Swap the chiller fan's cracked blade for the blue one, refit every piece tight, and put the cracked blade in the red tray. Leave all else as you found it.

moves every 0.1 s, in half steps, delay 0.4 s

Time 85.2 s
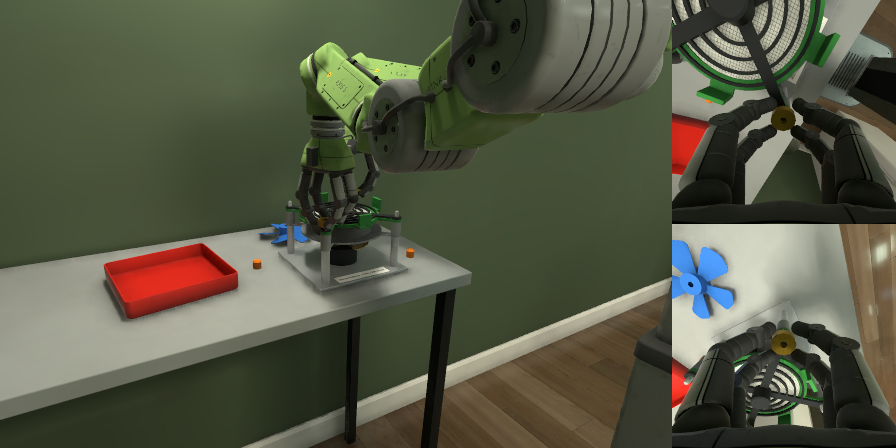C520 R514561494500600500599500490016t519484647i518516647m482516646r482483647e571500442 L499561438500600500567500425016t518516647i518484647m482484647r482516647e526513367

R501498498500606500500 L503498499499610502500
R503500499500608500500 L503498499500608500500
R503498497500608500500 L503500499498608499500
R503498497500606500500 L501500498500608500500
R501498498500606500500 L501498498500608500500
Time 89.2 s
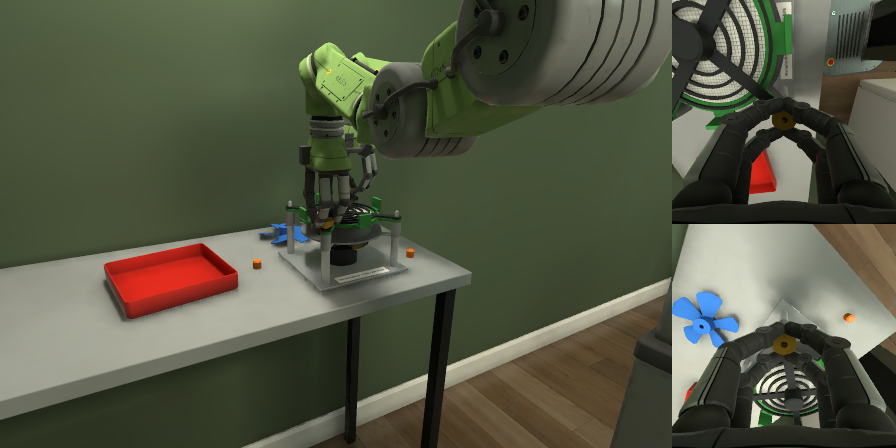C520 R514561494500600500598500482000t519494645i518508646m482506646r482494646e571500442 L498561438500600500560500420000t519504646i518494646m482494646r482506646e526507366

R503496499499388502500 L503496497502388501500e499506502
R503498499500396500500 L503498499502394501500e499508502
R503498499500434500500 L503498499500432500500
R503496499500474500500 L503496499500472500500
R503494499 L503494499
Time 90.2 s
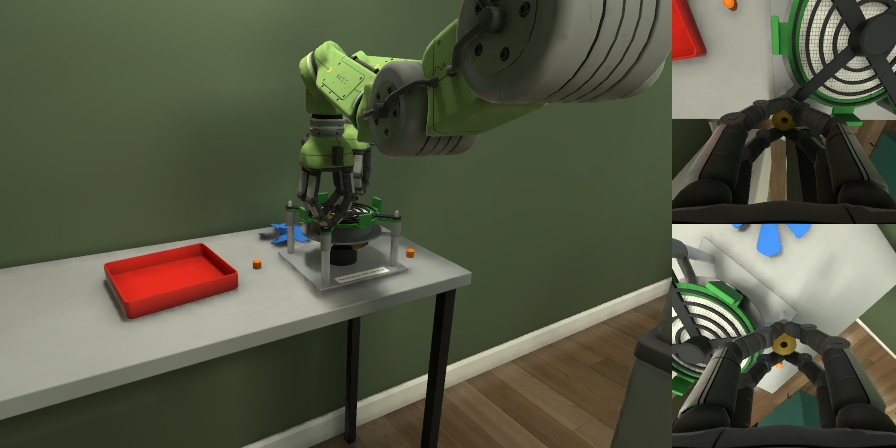C520 R514560494500600500536500593000t519494645i518507646m482506646r482494646e571495442 L499560438500600500588500547000t519504645i518494646m482494646r482506646e526507366

R503494499 L503496499t499493497i500513494r500487494
R503482499 L503482499
R507468499 L499468497e497494507
R523464501500502500500 L483462495500504500500m500513494
R546470504500504500500 L458470492500508500500t499496498i500509496m500509496r500491496
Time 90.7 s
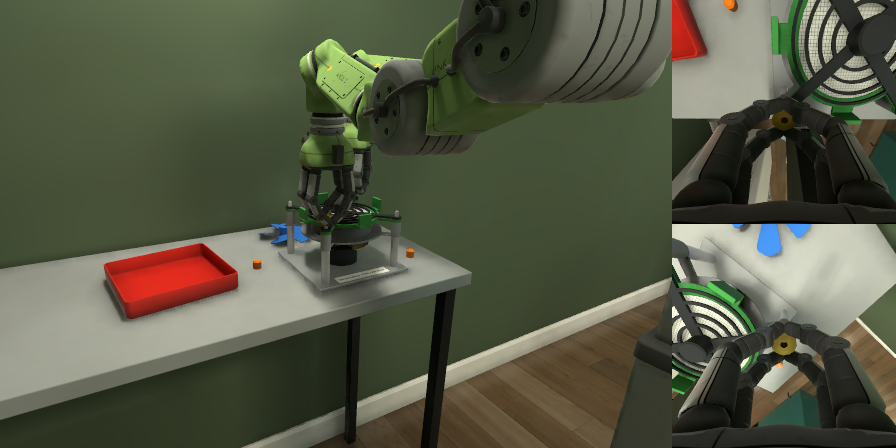C520 R514560494500600500536500593000t519494645i518507646m482506646r482494646e571495442 L499560438500600500588500547000t519504645i518494646m482494646r482507646e526507366

R572494508500512500500 L431494489500520500500m500510496r500490496
R589524508500520500500 L415524487500530500500t499495497i500511495m500511495r500489495
R583562508498526499500 L420560489499538502500t499493497i500512494m500513494r500487494
R562588506498528499500 L437586491499540502500i500513494r500486494
R542606504499528497500e514528497 L458604492499542502500e485556505
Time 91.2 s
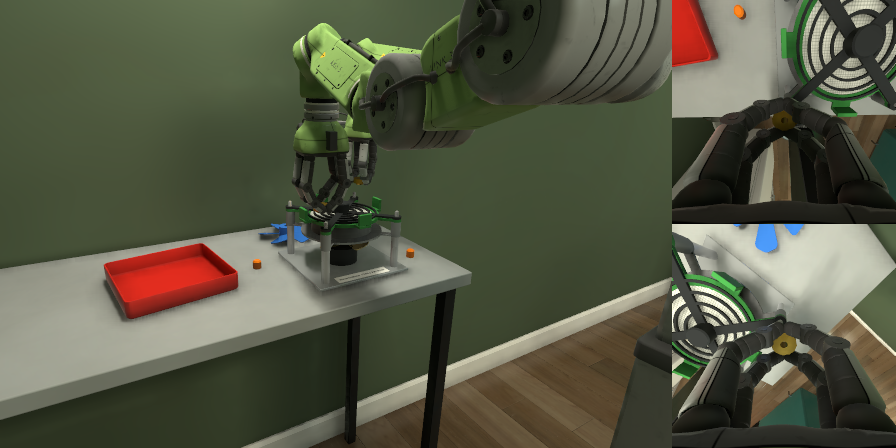C520 R520553494500600501538500592000t519494645i518507646m482506646r482494646e577494440 L493553437500600500590500544000t520504646i518494646m482494646r482507646e524505368

R525610502501526498500e506504500 L474610494502540501500e491556501
R515606500502522501500 L489610495502534501500m500513494
R510594497502516501500 L494598498501524503500
R505568498 L499572497501514503500
R501542498 L501546498
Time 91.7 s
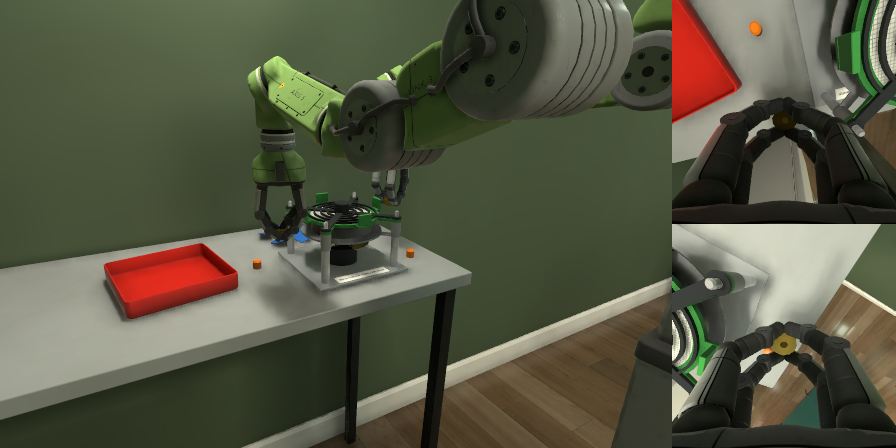C520 R536573496500600499558500581000t519494645i518507646m482506646r482494646e586502438 L476572435500600499599500511000t520504646i518495646m482495646r482507646e518516371

R498520499t500502498i500493496m500494496r500507496 L503522499t499498498i500507496m500507496r500492496
R501508498t500494500i500504499m500504499r500496499 L503508499t499508500i500495499m500495499r500503499
Rt500488501i500511500m500512500r500488500 Lt499514501i500487500m500487500r500511500
Rt499488501i500512501m500513501r500487500 Lt499515501i500486501m500486501r500512500
Rt499489502i500512502m500513502r500487501 Lt499513501i500486501m500486501r500513501
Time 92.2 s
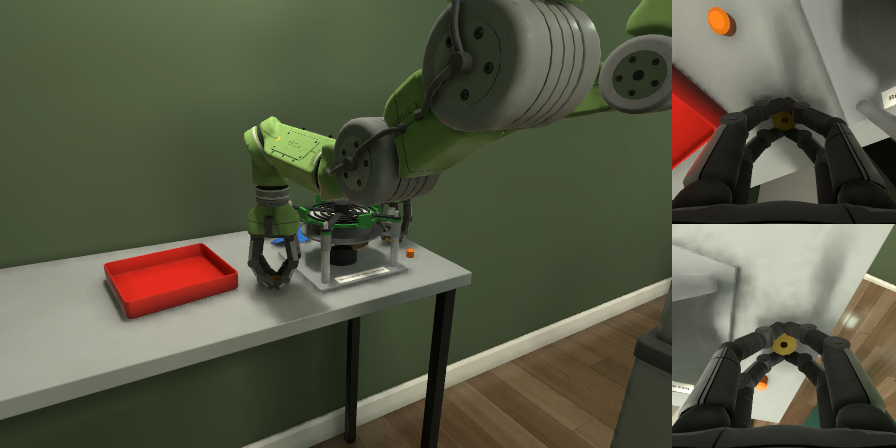C520 R537592496500600500566500575000t519494645i518507646m482506646r482494646e585507439 L475592435500600499600500496000t520504646i518495646m482495646r482507646e518522371

Ri500508501r500494501 Lt500504500i500492501m500492501r500506500
Rt500496501i500503501m500503501r500499501 Li500498500m500498500r500501500
Rt500499500i500499500m500499500r500501500 Lt500498500i500501500m500501500r500499500
Rt500505498i500492498m500493498r500506498 Li500502500m500502500
Rt500509497i500487496m500488496r500511496 L498498499
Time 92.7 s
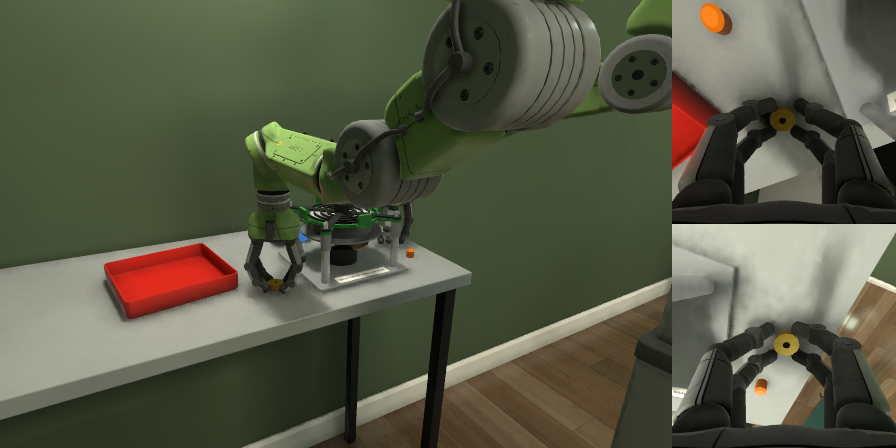C520 R537592496500600500566500576022t518481646i518519646m482519646r482481646e585508439 L475592435500600500600500496024t518521647i518481646m482480646r482519646e518522371

Rt500510497i500487496m500487496r500512496
Rt500498502i500504502m500504502r500496502
Rt500494502i500509503m500508503
Ri500511503m500510503r500490503
Rt500496501i500506501m500504501r500495501
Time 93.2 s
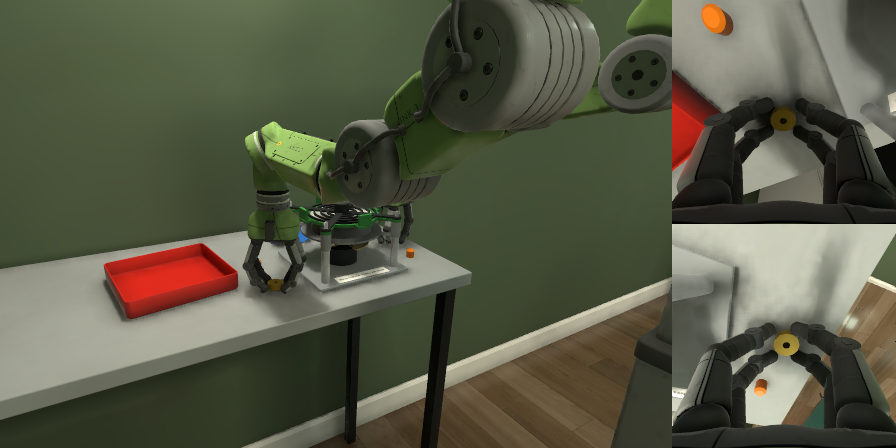C520 R537593496500600500565500576008t518487644i518511644m482511644r482488644e585508439 L475592435500600500600500496023t518519646i518481646m482480646r482519646e518522371

L503500499
hold
hold
L501498498
Rt500501500r500499501
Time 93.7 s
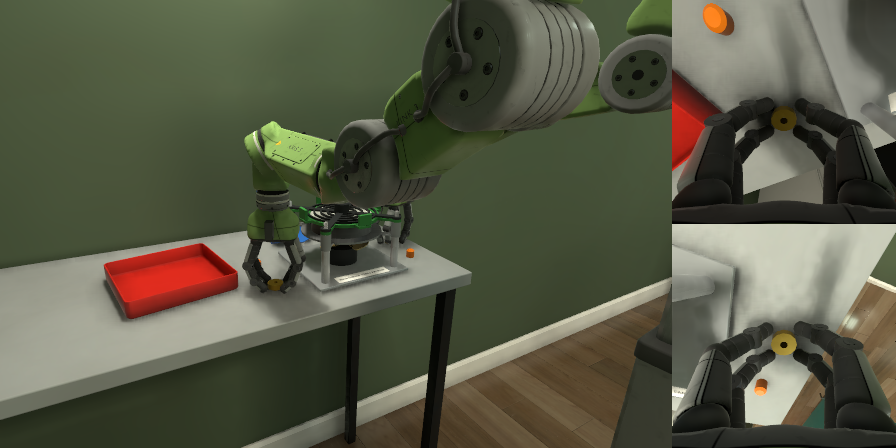C520 R537592496500600500565500576023t518481647i518519647m482519647r482481646e585508439 L475592435500600500600500496023t518519646i518481646m482481646r482519646e518522371

R501490498 L501490498
R503472499 L501472498
R501446498500506500500t500495500i500505500m500506500r500495500 L500446500500508500500t500506500i500495500m500495500r500505500
R501424498500518500500t500489500i500510500m500511500r500490499 L501422498500522500500t500511500i500489500m500489500r500511500
R500408496500536500500t500484500i500515500m500516500r500485499 L501404498500546500500t500516500i500484500m500484500r500516500
R498400495500556500500t500482500i500517500m500518500r500482500 L498396499500576500500t500517500i500482500m500482500r500519500
R493398491500570500500t500482500i500518500m500519500r500481500 L496396500498596499500t500518500i500481500m500481500r500519500
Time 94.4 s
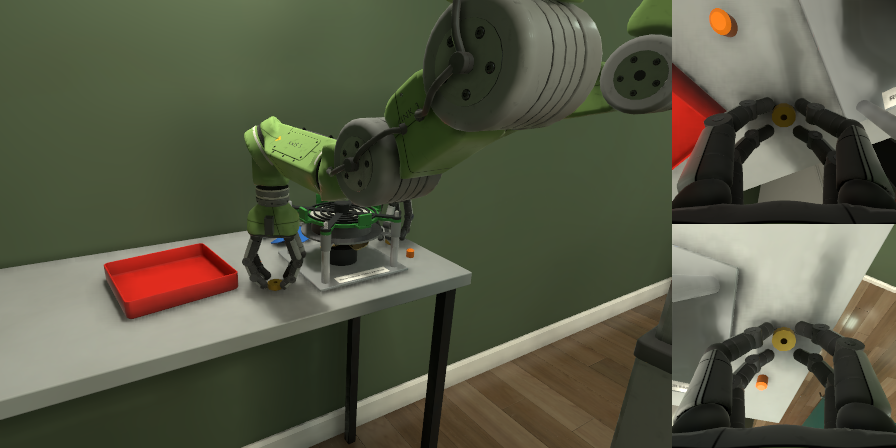C520 R537587496500600500567500575024t518481647i518521647m482520647r482479647e586506438 L475587435500600500600500494024t518520647i518480647m482480646r482520646e518521370

R488402487498574499500t500481500i500519500m500519500r500481500 L491398501498604499500t500518500i500481500m500481500r500519500
R480418479498568499500t500482500i500519500m500519500r500481500 L487400501498606499500t500518500i500480500m500480500r500519500
R473446472498558499500t500482500i500519500m500519500r500481500 L477400504498606499500t500518500i500481500m500481500r500519500
R461474458500552500500t500481499i500519499m500519499r500481499e490496498 L467416506498600499500t500516501i500481500m500481500r500519500e472450527
R446490446500558500500t500482499i500518499m500518499r500482499e476504486 L454446507500586500500t500514501i500482500m500482500r500518500e465456527
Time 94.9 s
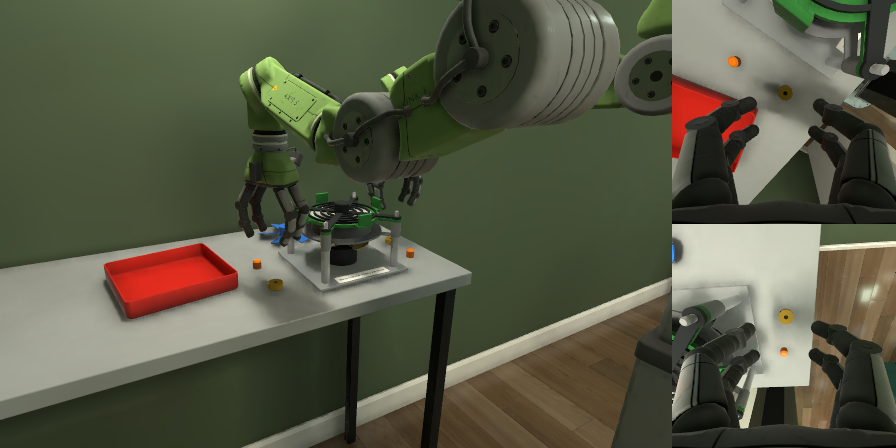C520 R535560494500600501596500529079t518452647i518547647m482547647r482453647e587499436 L473559435500600500569501428080t518548647i518453647m482453647r482547647e517513372

R435498432500556500500e471506482 L446486506500574500500i500488499e463480526
R430502428500542500500t500494500m500507500 L445526508500570500500t500507499
R428500428500524500500 L457548506500558500500m500499500r500501500
R428502428 L475554503499536502500
R439508437t500501500 L492542499501516503500
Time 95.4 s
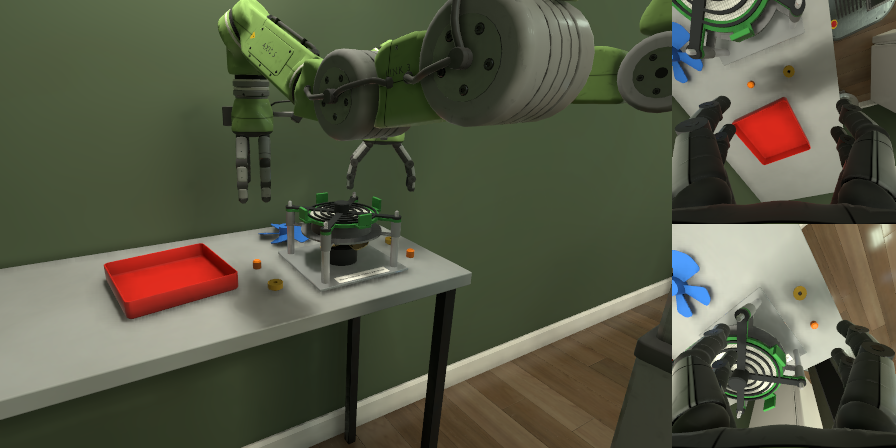C520 R524556483500600501599500484126t518427646i518572646m482572646r482427646e582498432 L464545437500600500504500400126t518570648i518427647m482427647r482573647e510504378

R458514450499500502500 L503522499
R478512469
R491506485
hold
hold
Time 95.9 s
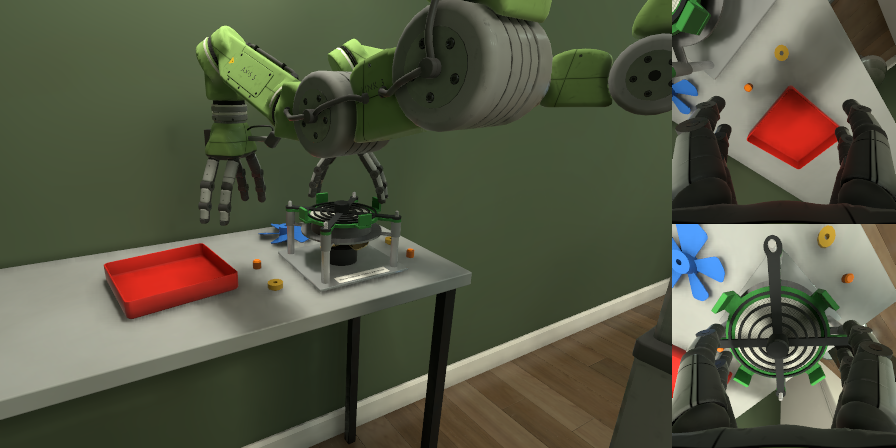C520 R507558467501600501597499474126t518426646i518574646m482574647r482426646e574500427 L457556438500600500474500403126t518574647i518426646m482426647r482574647e506510380

R504500502
hold
hold
R504498500
hold
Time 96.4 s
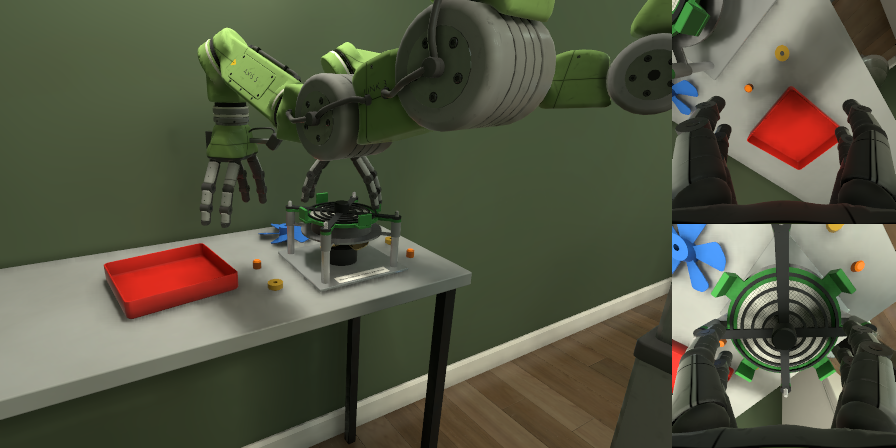C520 R506559466500600501597500474126t518426646i518574646m482574647r482426646e573500427 L457556438500600500474500403126t518574647i518426646m482426647r482574647e506510380

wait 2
Rt500498500i500501500m500501500r500499500
Rt500492496i500508496m500508496r500492496
Rt500482489i500518490m500518490r500482490
Rt500477484i500525485m500524485r500476485
Rt500480484i500522485m500522485r500478485
hold
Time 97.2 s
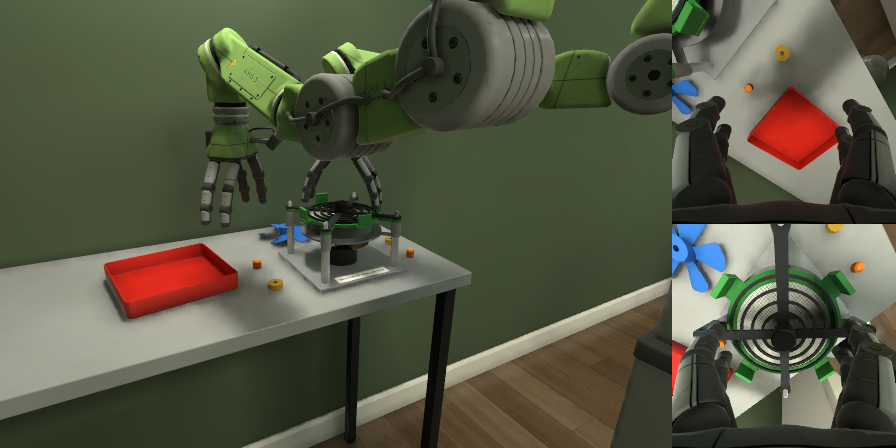C520 R506559466500600500597500474126t518424646i518575646m482576646r482424646e573500427 L457556438500600500474500403126t518574647i518426646m482426647r482574647e506510380

hold
hold
hold
R503514499t500505504i500495503m500494503r500506504
R503530499t500503502i500495504m500495503r500505504
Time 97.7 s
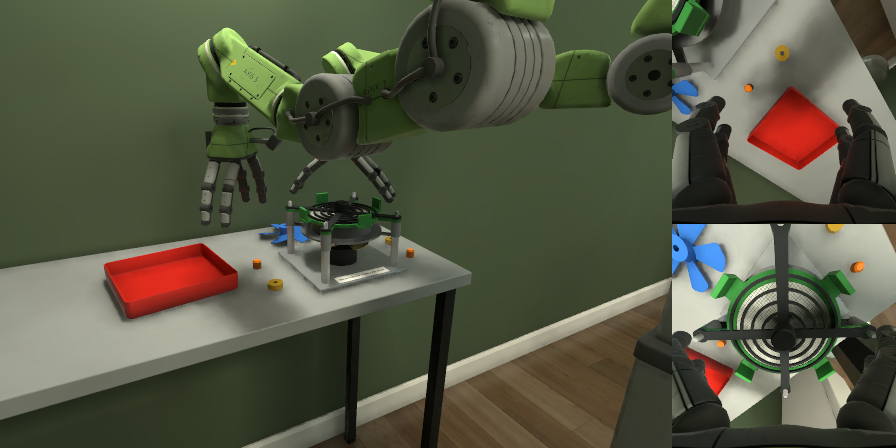C520 R506559466500600501597500474126t518399627i518601629m482602629r482398629e573500427 L457556438500600500474500403126t518574647i518426646m482426647r482574647e506510380

R503540499t500502501i500498501m500498500r500502501
R502536501t500502501i500496503m500498501r500504502
R503530499t500507505i500488507m500490506r500511507
R503520499t500502502i500498502m500497502r500502502
Rt500506505i500491506m500489507r500509506
Rt500498499i500506496m500505497r500495497
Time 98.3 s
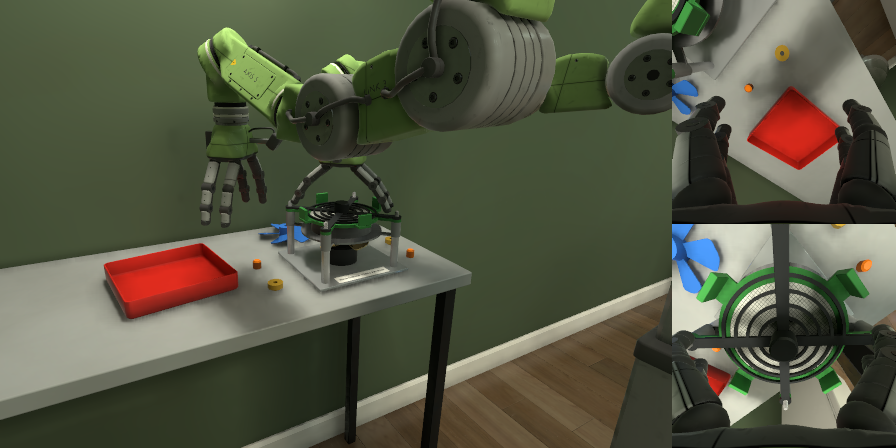C520 R506566466500600500597500474126t518402629i518597632m482597632r482402632e573503427 L457556438500600500474500403126t518574647i518426646m482426647r482574647e506510380

Ri500505496m500505497r500496497
Rt500501501i500493504m500496503r500507504
Rt500508507i500491506m500491506r500509505
Rt500512509
Rt500512508i500493504m500492504r500507504
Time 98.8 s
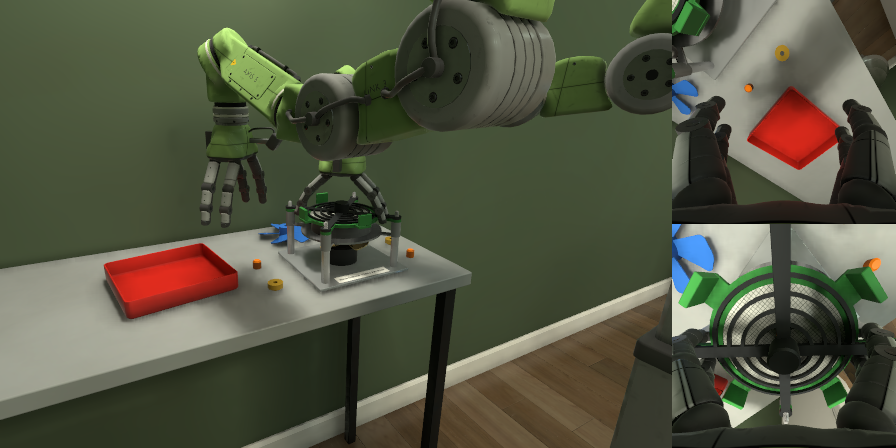C520 R506568466500600500597500474126t518406632i518593635m482594635r482406635e573504427 L458556438500600500474500403126t518574647i518426646m482426647r482574647e506510380

Ri500493504m500492504r500505503
Rt500503502m500493504r500504503
Rt501500500i500494503m500495503r500503502
Rt500507503i500484506m500485506r500514506
R503500499t500514505i500474508m500475508r500525508 L503498499
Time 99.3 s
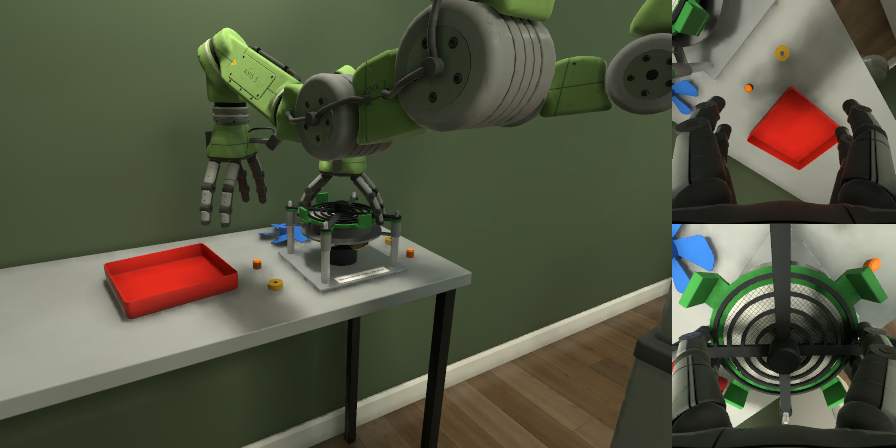C520 R506568466500600501597500474126t518418641i518583641m482584641r482416641e573504427 L458556438500600500474500403126t518574647i518426646m482426647r482574647e506510380

Rt500517506i500472508m500473508r500528509
Ri500474508m500475508
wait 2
R503488499
R503472499
R503460499
R503458499
R503458499
R504460502 L506498500500502500500
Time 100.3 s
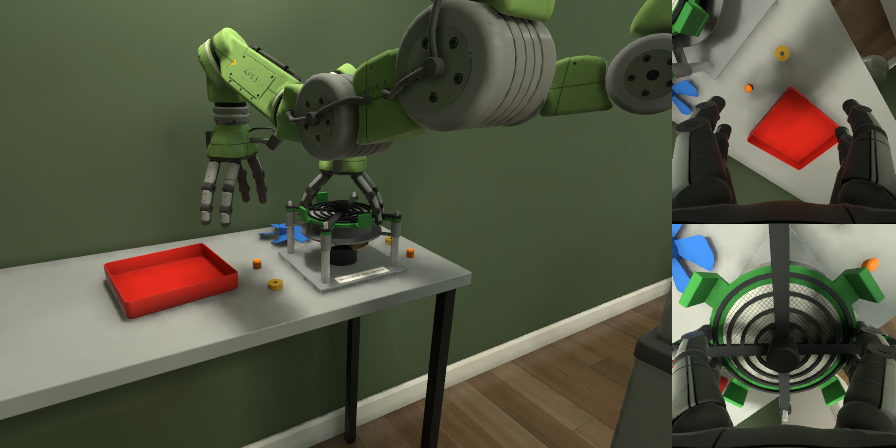C520 R506566466500600500597500474126t519418642i518580643m482581642r482417641e573504427 L457556438500600500474500403126t518574647i518426646m482426647r482574647e506510380

R517468511 L525498512500508500500
R534476527 L548498526500520500500
R557484545 L574498541500550500500
R574488558 L592498550500580500500
R584492564 L601498554500600500500
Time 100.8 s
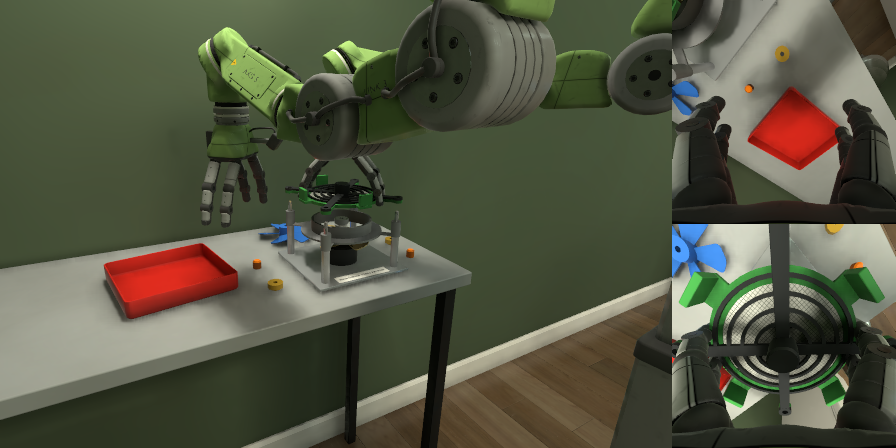C520 R507556467500600501597500474126t519418642i518580643m482581642r482417641e574500427 L459556439500600500472500404126t518574647i518426646m482426647r482574647e507510380

R583494566t499517506i501475508m501477508 L601500554500606500500
R581496565 L597502554500606500500
R579498565e530490523 L595506554500606500500
R581502565 L593510553500602500500
R581502565 L592518550501592498500
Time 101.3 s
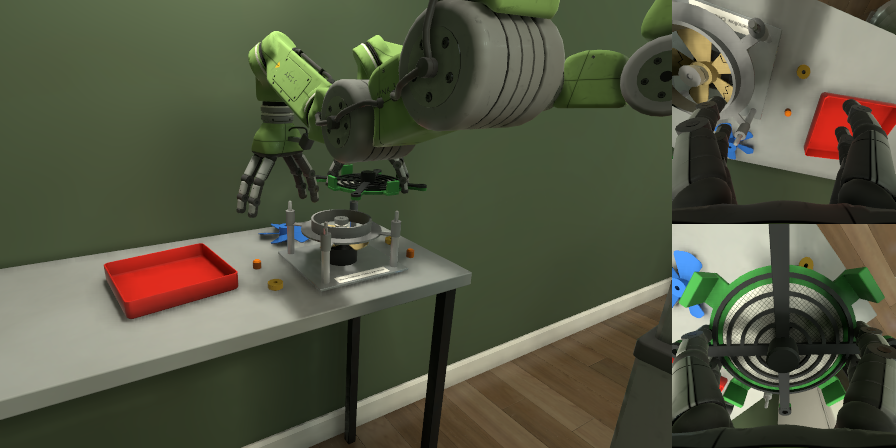C520 R525554481500600500597501474126t519418642i518580643m482581642r482417641e583500430 L481556451499600500417500444126t518574647i518426646m482426647r482574647e515512384

R580506563 L573524538501562498500
R575510559 L547526523501532498500
R557516545 L522518509
R536518528
R515514510
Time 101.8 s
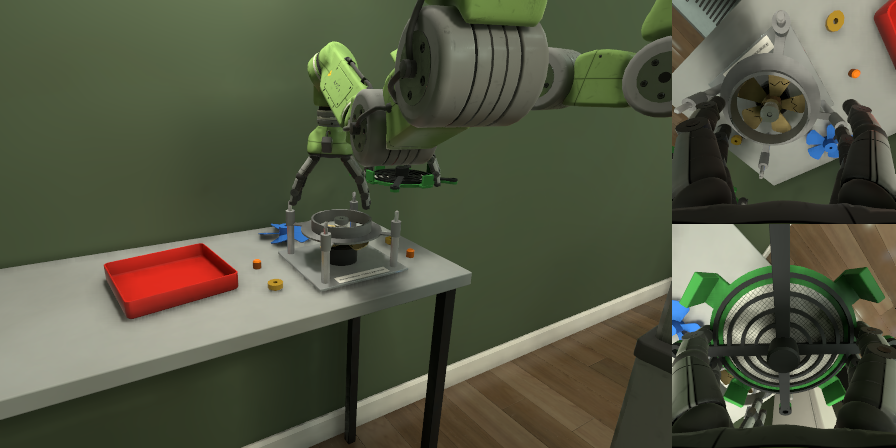C520 R545555498500600500597500474126t518419642i518581642m482581642r482418641e591499436 L504560464500600500402500521126t518574647i518426646m482426647r482574647e522515391

hold
R500498496500500500500
Rt499517506i501475508m501476507r501527508
hold
hold
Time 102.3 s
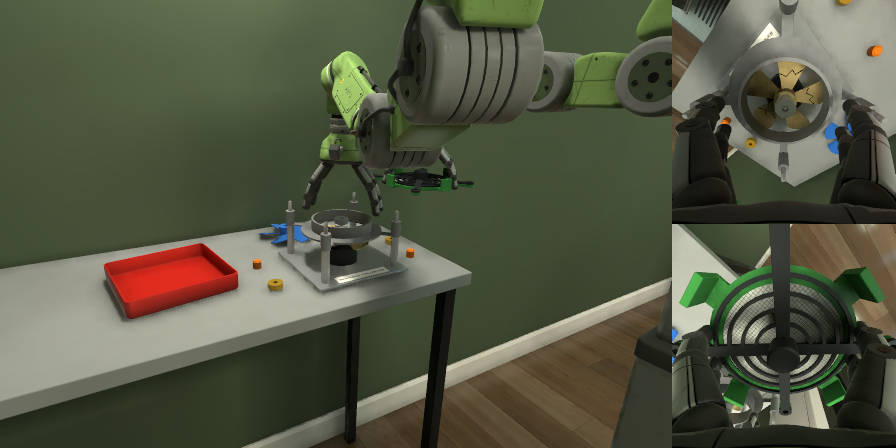C520 R554559506500600500597500474126t518419642i518581642m482581642r482418641e594500439 L507562466500600500403500526126t518574647i518426646m482426647r482574647e523516392

R497498497 L499500497
R496496494
R498496495
hold
Rt499517506i501475508m501477508r501526508
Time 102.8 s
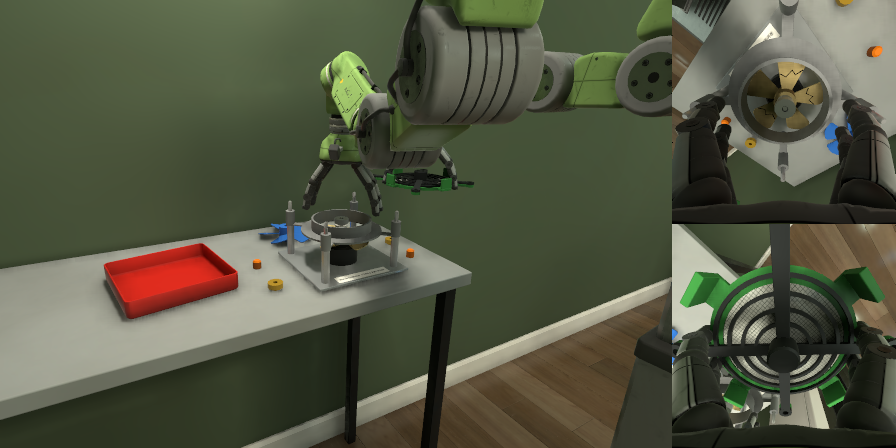C520 R554559506500600500597500474126t518419642i518581642m482581642r482418641e594500439 L506563466500600500403500526126t518574647i518426646m482426647r482574647e523516392

hold
L499510497
Ri501475508m501476508r501526508 L499530497
Ri501475508m501476508r501526508 L500540496
Ri501475508m501476508r501526508 L502536496
Ri501475508m501476508r501526508 L501522498
Ri501475508m501476508r501526508
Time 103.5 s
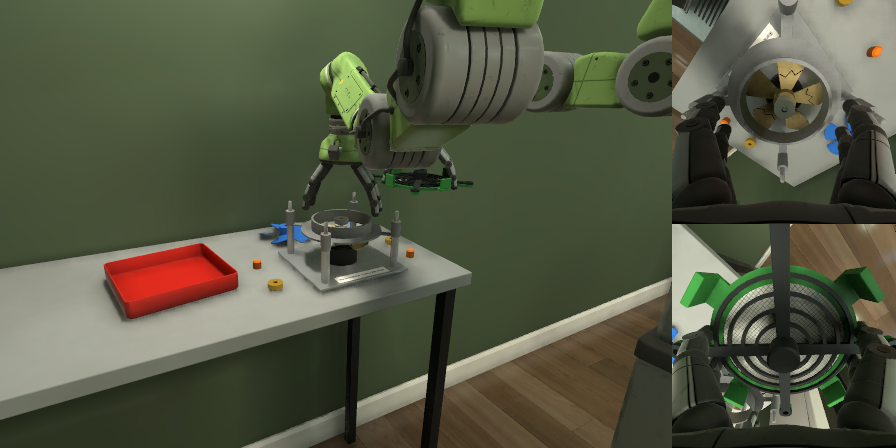C520 R554559505500600500597500474126t518419642i518581642m482581642r482418641e594500439 L506564466500600500403500526126t518574647i518426646m482426647r482574647e523517392

Ri501475508m501476508r501526508
Ri501475508m501476508r501526508
Ri501475508m501477508r501526508 Lt500494500i500506500m500506500r500495500
Ri501475508m501477508r501526508 Lt500488500i500512500m500511500r500489500
Rt499518506i501475508m501477508r501526508 Lt500488500i500512500m500511499r500489499
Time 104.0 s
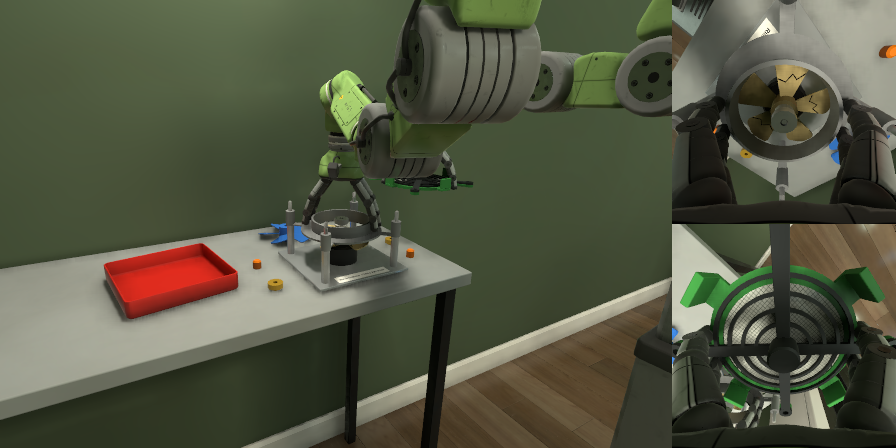C520 R554559505500600500597500474126t518419642i518581642m482581642r482418641e594500439 L506571466500600500403500526126t518574647i518426646m482426647r482574647e523519391

Ri501475508m501477508r501526508 Lt500495500i500505500m500508499r500492499
Ri501475508m501476508r501526508 L499498497t500497502i500510503m500508503r500493503
Ri501475508m501476508r501526508 Lt500489504i500522505m500519505r500482505
Ri501475508m501476508r501525508 Lt500482504i500532504m500529505r500472505
Ri501475508m501476508r501525508 Li500529503m500527504
Lt500481503i500529503
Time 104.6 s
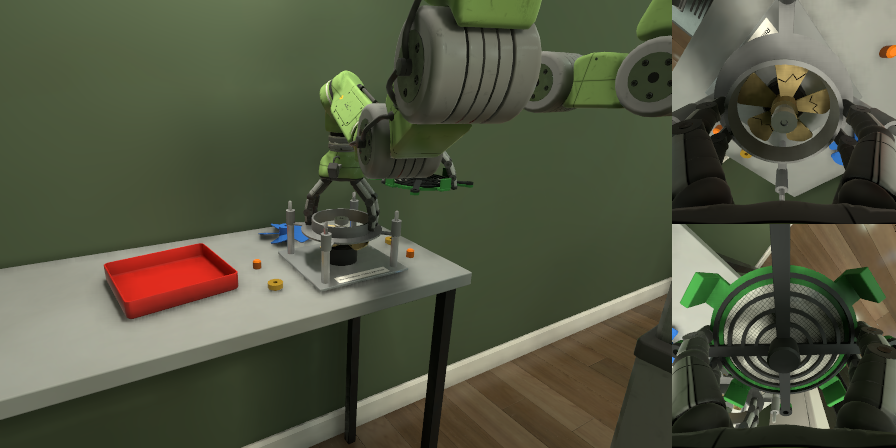C520 R554559505500600500597500474126t518419642i518581642m482582642r482418641e594500439 L506571466500600500403500526118t518567646i518433646m482433646r482566646e523519391

Lr500472504
hold
Lt500482503
hold
L502492496
L502478496
L501466498
L501460498
L501460498
Ri501475508m501476508r501525508 L501458498
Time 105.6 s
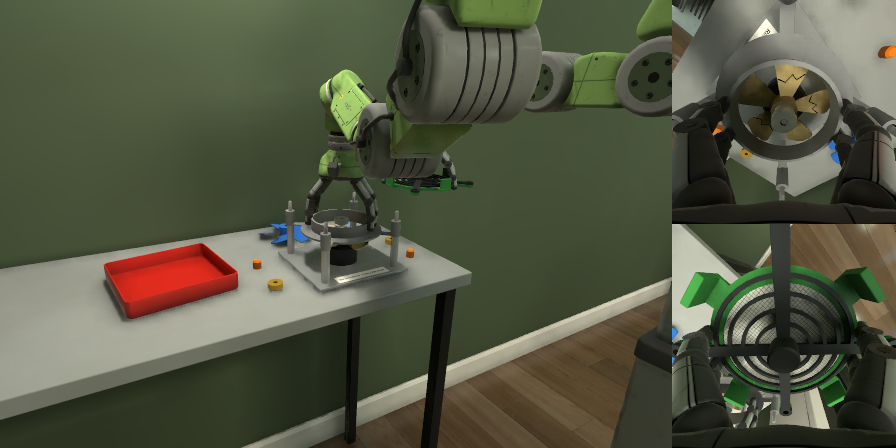C520 R554559505500600500597500474126t518419642i518581642m482582642r482418641e594500439 L506569466500600500403500526116t519566647i518435647m482435648r482566648e523518391

Ri501475508m501476508r501525508 L499460497
Ri501475508m501476508r501525508 L499460497
Ri501475508m501476508r501525508 L501460498
Ri501475508m501476508r501525508e498498504 L501460498e498488510
Ri501475508m501476508r501525508 L490464487e494488504
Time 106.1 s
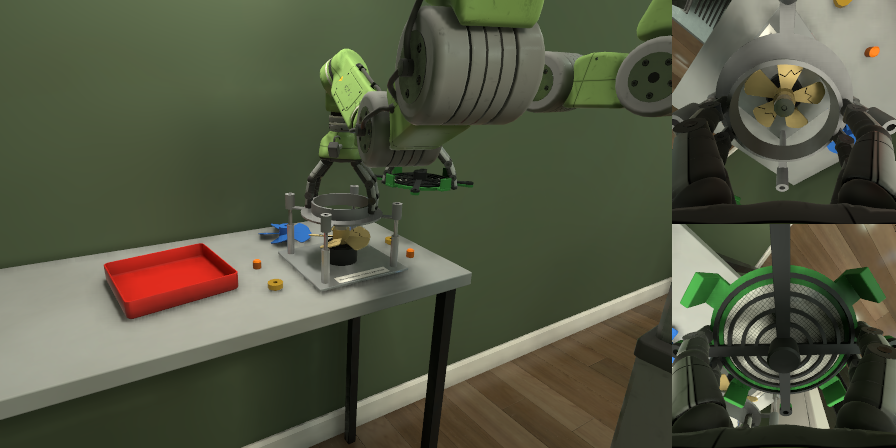C520 R554559505500600500597500474126t518419642i518581642m482582642r482418641e594500439 L506559466500600500403500526116t519566647i518435647m482435648r482566648e523514392

Ri501475508m501476508r501525508 L470472473
Ri501475508m501476508r501525508 L447480455
Ri501475508m501476508r501525508 L424488437500498500500
Ri501475508m501476508r501525508 L410490429500496500500
Ri501475508m501476508r501525508 L406494423499494502500
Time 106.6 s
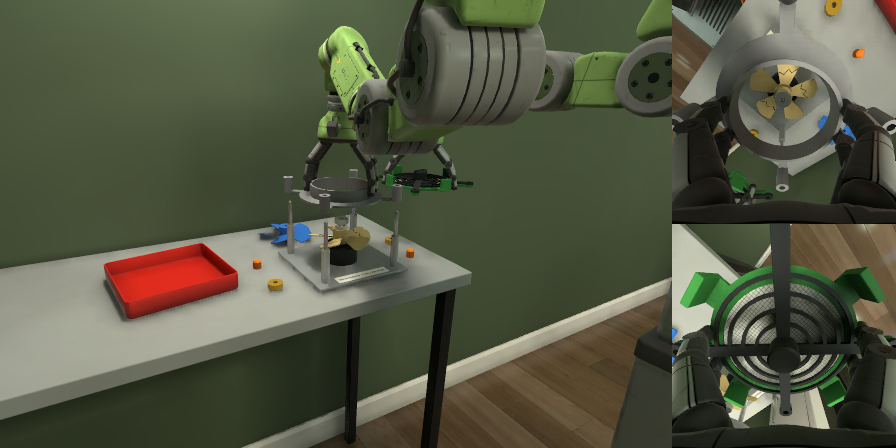C520 R554558505500600500597500474126t518419642i518581642m482582642r482418641e594499439 L504550464500600500403500526116t519566647i518435647m482435648r482566648e522511392

Ri501475508m501476508r501525508 L408496424499494502500
Ri501475508m501477508r501525508 L407496426499494502500
Rt499518506i501475508m501477508r501525508 L407498426498494499500
Ri501475508m501477508r501525508 L409500426498492499500
Ri501475508m501476508r501525508 L409500426499492502500
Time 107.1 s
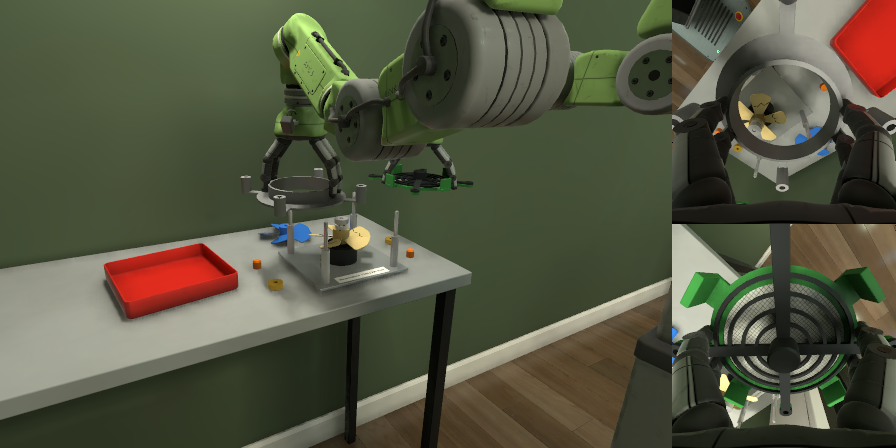C520 R554559505500600500597500474126t518419642i518581642m482582642r482418641e594499439 L482549447500600501403500522116t519566647i518435647m482435648r482566648e516512381

Ri501475508m501476508r501525508 L409502426499492502500
Ri501475508m501476508r501525508 L408504424499492502500
Ri501475508m501477508r501525508 L410508424499492502500
Ri501475508m501477508r501525508 L409510426499494502500
Ri501475508m501477508r501525508 L409514426499492502500
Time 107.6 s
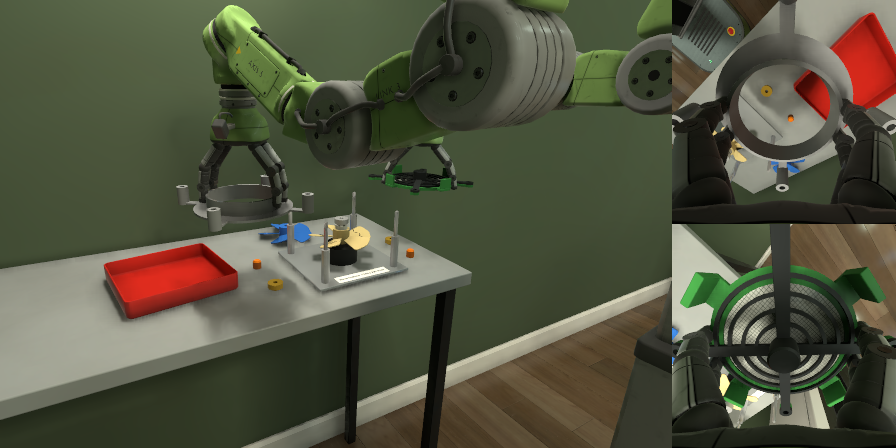C520 R554559505500600500597500474126t518419642i518581642m482582642r482418641e594499439 L458549428500600500401500516116t519566647i518435647m482435648r482566648e507512375

Ri501475508m501476508r501525508 L411518427499492502500
Ri501475508m501476508r501525508 L411522427499492502500
Ri501475508m501477508r501525508 L413526428499492502500
L414534430501492503500
L417544434501494503500
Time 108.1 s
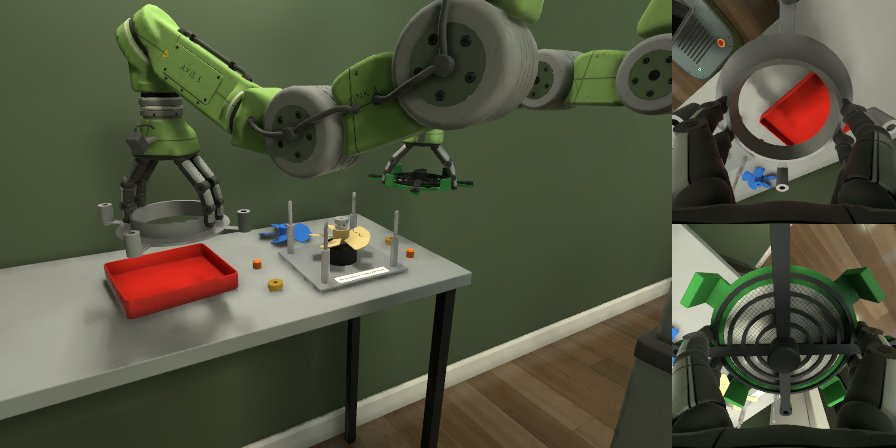C520 R553559505500600500597500474126t518419642i518581642m482582642r482418641e594499439 L434553409501600500400501510116t519566647i518435647m482435648r482566648e496514370

L422552436499494502500
L431566442499494502500
L440580452498494504500
L455590462500496504500
L471594475
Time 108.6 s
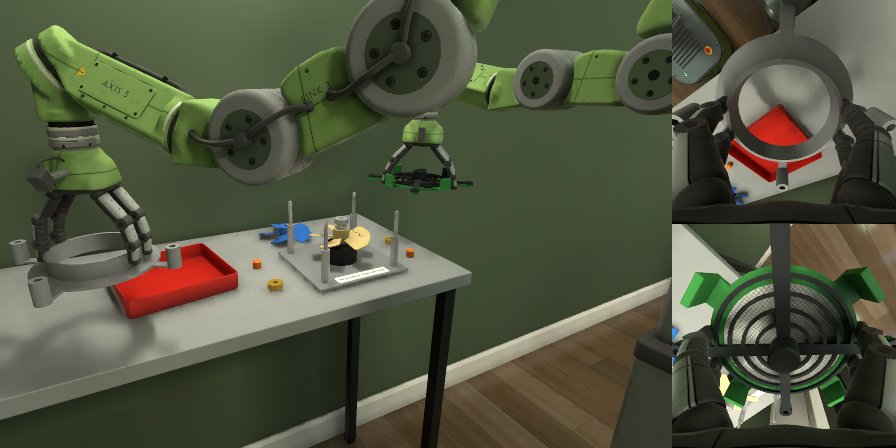C520 R553559505500600500597500474126t518419642i518581642m482582642r482418642e594499439 L411564392501600500400501504116t519566647i518435647m482435648r482566648e482514366

L486580488
L495556496498498504500
L501532503t500491502i500515503m500514503r500486503
L505514504t500501500i500500501m500500501r500500501
Ri501475508m501477508r501524508 Li500499500m500499500r500501500
